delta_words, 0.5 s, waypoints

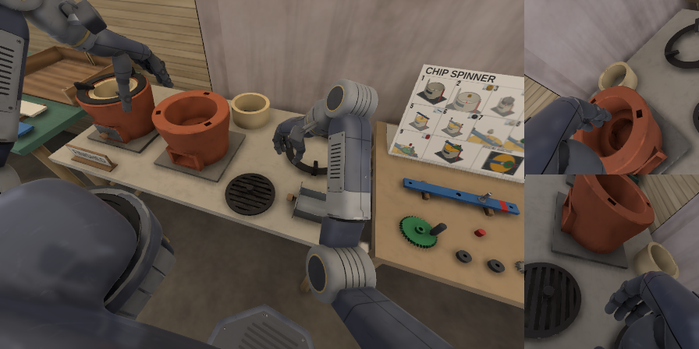R 72 415 415, 0 100 0, -65 1 76, 39, tips 15 20 124, 21 74 125, 4 74 125, -12 75 122, -28 77 109. L -253 249 442, 0 100 0, -48 0 -88, 96, tips 15 12 123, 21 -106 124, 4 -106 125, -13 -107 122, -28 -104 102. Base. Camera 601, 0 77 64, 100 0 0

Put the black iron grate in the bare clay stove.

R left 112 down 114 away 2 ccw 31 close 1t500501501i500500500m500500500r500500500l500500500 L tipaway 0
